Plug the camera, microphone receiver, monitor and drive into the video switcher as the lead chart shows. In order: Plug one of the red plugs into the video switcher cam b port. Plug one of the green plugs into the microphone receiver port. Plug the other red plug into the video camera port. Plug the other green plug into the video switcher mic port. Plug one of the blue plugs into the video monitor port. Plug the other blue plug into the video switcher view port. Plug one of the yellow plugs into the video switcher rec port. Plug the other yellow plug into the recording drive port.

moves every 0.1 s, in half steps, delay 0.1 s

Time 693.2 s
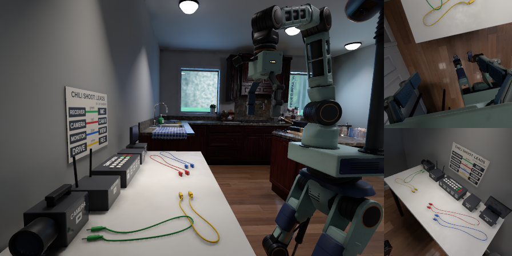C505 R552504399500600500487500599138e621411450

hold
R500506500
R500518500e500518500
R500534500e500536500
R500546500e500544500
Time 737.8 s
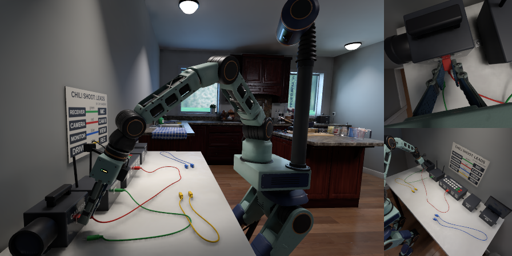C505 R427574379457590497492500600020e524466417

hold
R503500501500500500519
R501500502
hold
hold
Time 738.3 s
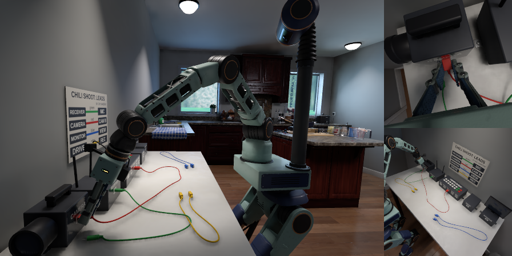C505 R427574379457590497492500600026e524465417

hold
hold
hold
hold
R504484499
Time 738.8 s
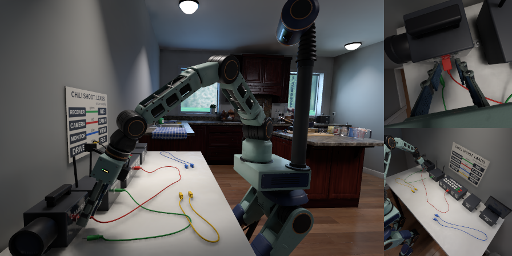C505 R427574379457590497492500600039e524465417

R508464499500500500486
R516442497501498497500
R523440492501494491500
R528464476504486480500
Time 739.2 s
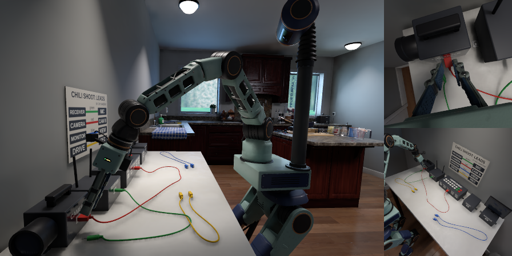C505 R430565379458591497491499600025e527462419

R530494465505478471500
R525510468504480473500
R516508480502486480500
R509504489501492489500
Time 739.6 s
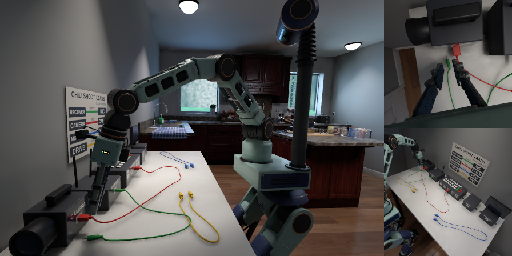C505 R436563373476597495478500597025e522463422

hold
hold
hold
R500522500
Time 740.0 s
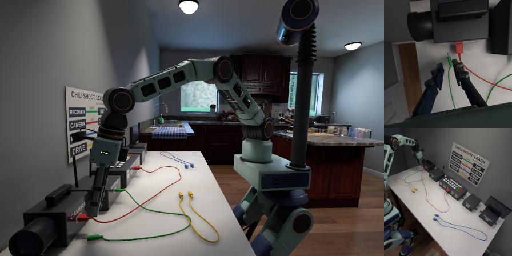C505 R436564372479598495475500597025e520465422

R502546499
R503568497
R501572497
R502562499
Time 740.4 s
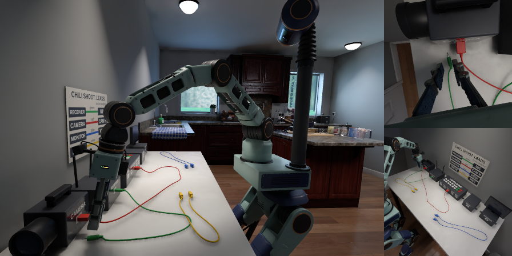C505 R437575371479598495475500597025e518469420

R500540500500500500494
R499520503
R497506505
R499500504
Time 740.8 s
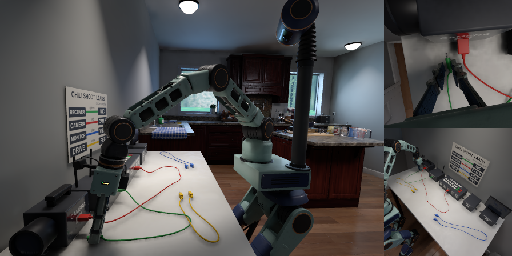C505 R437582372479598495475500597019e516473419

hold
hold
R501500502500500500494
hold
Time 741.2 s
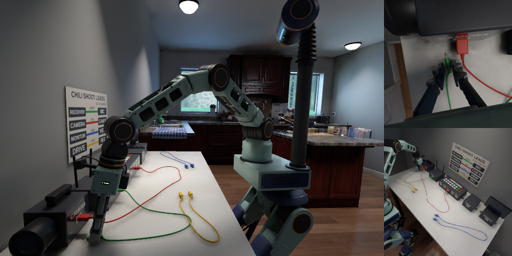C505 R437582372479598495475500597019e516473419

hold
hold
hold
R500504500
R500508500
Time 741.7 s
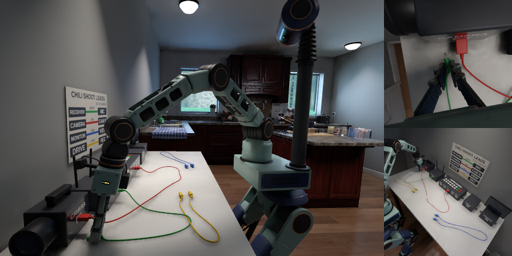C505 R437582372479598495475500597013e516472419

hold
hold
R500504500500500500494
R500504500500500500494
R500504500500500500494
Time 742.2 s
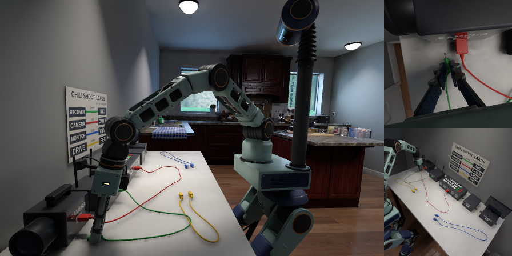C505 R437583372479598495475500597013e516473419

R499504498500500500494
R500504500500500500494
R500504500500500500494
hold
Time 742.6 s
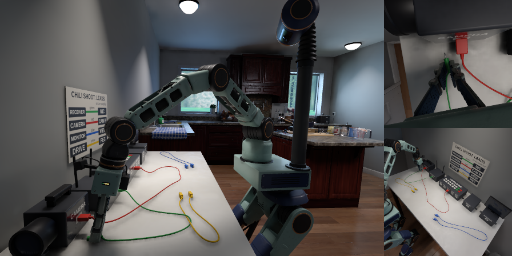C505 R437583372479598495475500597010e516473419

hold
R500484500
R500460500
R500428500
R501412502
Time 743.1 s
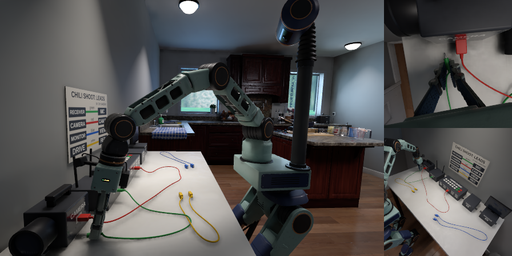C505 R437579372479598495475500597010e517471420

R504410520500502500500
R506424542502504499500
R511452570499504498500
R515484590499506498500
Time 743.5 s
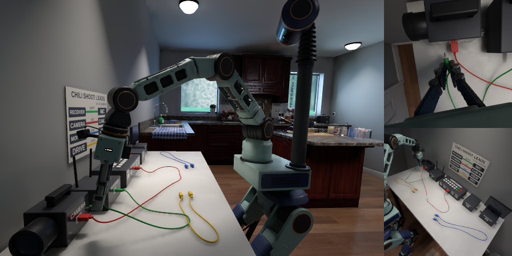C505 R437561377478597495477500597010e522461425

R519500599500506500500
R519500601502506499500
R517500602502506499500
R517504600502506499500
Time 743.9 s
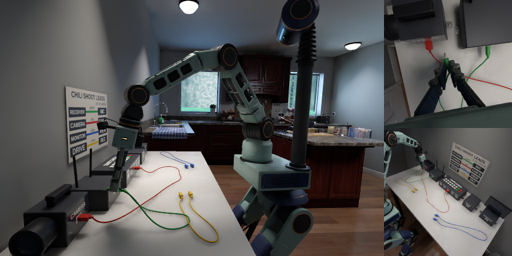C505 R441559397478597495481500598010e527451436

R517508602502506499500
R517508600502506499500
R517510602500506500500
R519512599500506500500
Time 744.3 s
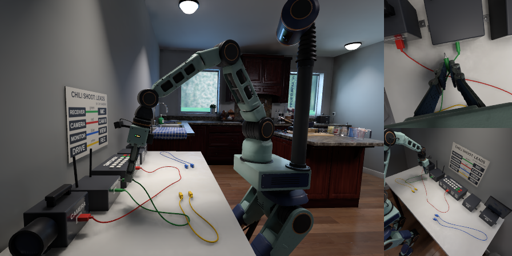C505 R445560419478597497485500599010e531444446

R517514600502506499500
R515516596501506497500
R515516596501506497500
R517514587502506499500
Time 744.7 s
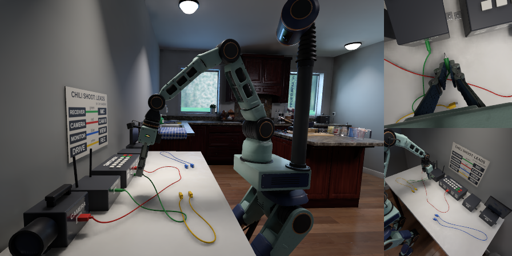C505 R448563441478597498489500599010e533441454

R512512568
R509508546500504500500
R503504522
hold
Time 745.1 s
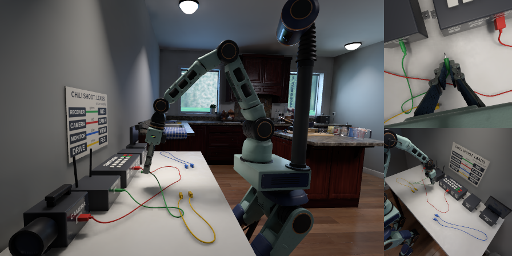C505 R451565456478597498493500600010e534440460

R500500500
hold
R499502503
R492512513
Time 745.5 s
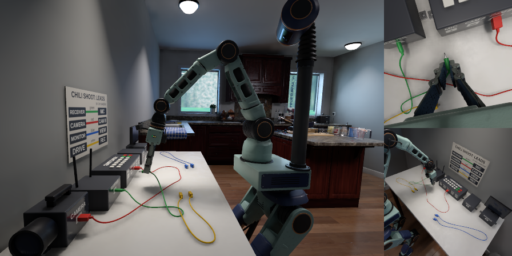C505 R451565457478597499493500600010e534440460

R482524527
R467532534
R459530529
R459522516
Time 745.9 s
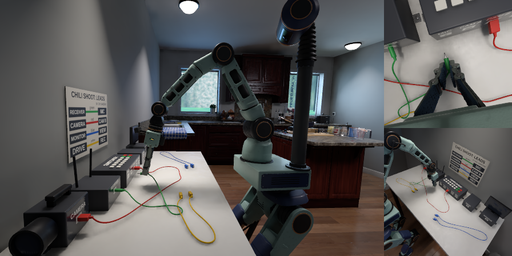C505 R447570462478598499493500600010e528443462

R467512503501498502500
R482504498
R494500500
hold
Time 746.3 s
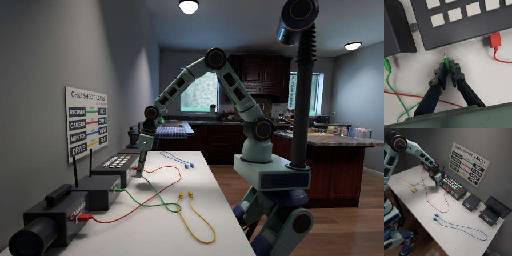C505 R441573463478598499492500600010e522447463

hold
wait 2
R496500499
R489498499
R487498500
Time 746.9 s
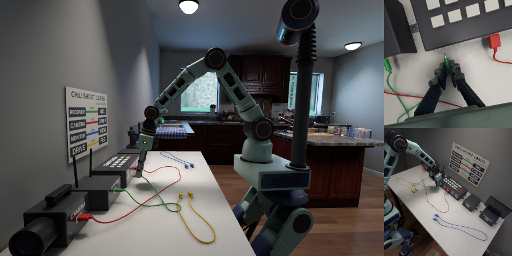C505 R440573463478597498492500600010e522447463

R487500500
R489502499
R489500499
R489498499
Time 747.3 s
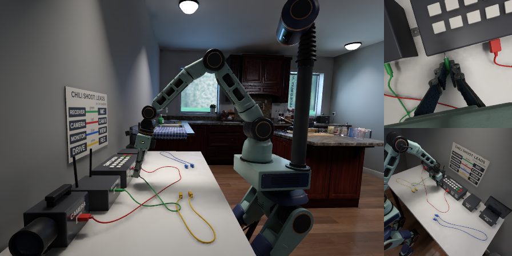C505 R438573463478597499493500600010e521448463

R485500499
R485500499
R482500498
R482500498
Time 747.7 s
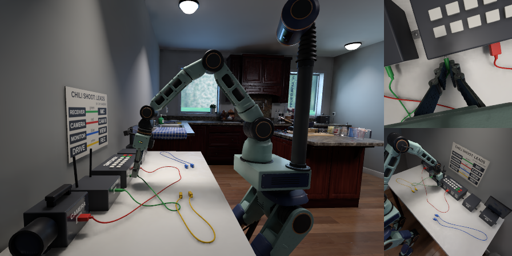C505 R436573463478598499493500600010e519449462

R478502499
R476502498499500504500
R474502498
R476500498
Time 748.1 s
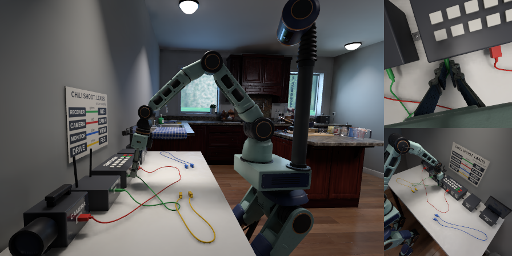C505 R434573463479598499493500600010e518450462

R470500498
R465500497
R497502499499500504500
hold
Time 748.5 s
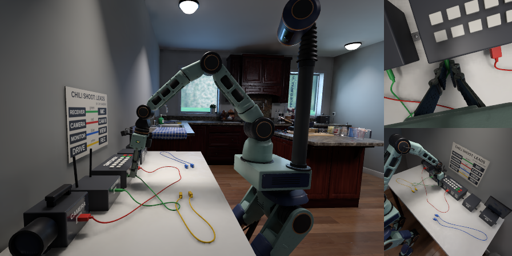C505 R434573463481598499493500600011e517451462

hold
hold
hold
hold
R500500500501500504500
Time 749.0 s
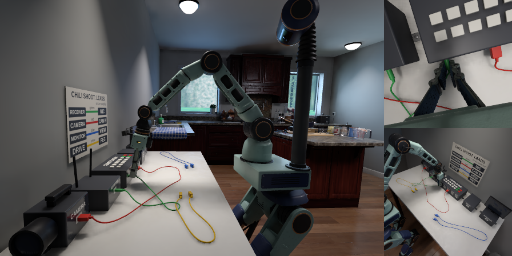C505 R434573463479598498493500600010e518450462

R504500501
hold
hold
R504500499499500498519
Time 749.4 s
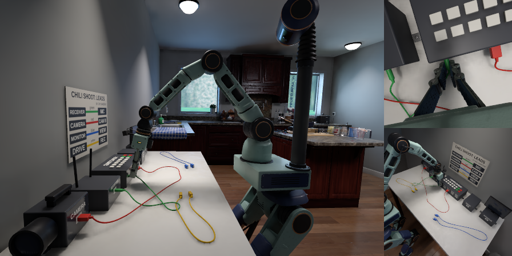C505 R434573463477597499493499600010e519449462

R502500499
hold
hold
hold
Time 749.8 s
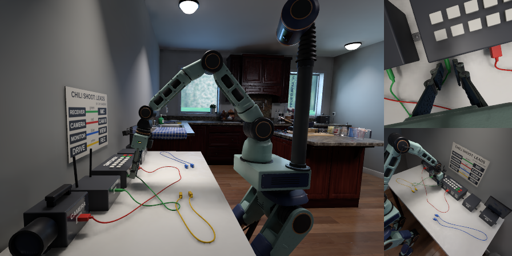C505 R434573463478597499493500600027e519450462

hold
hold
R509480501
R522458501
R541436503
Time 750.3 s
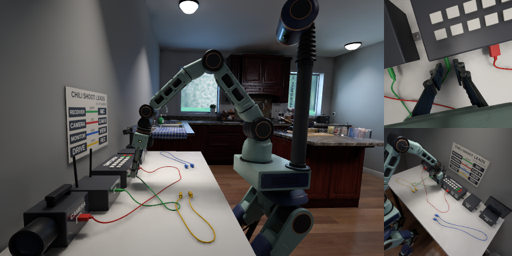C505 R435572463478598499493500600030e520449462

R556430504
R571434506
R578448506
R565462506
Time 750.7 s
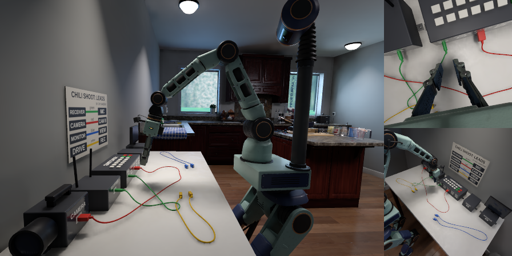C505 R449556464477597499493500600030e535439464

R544476504
R522490503
hold
hold
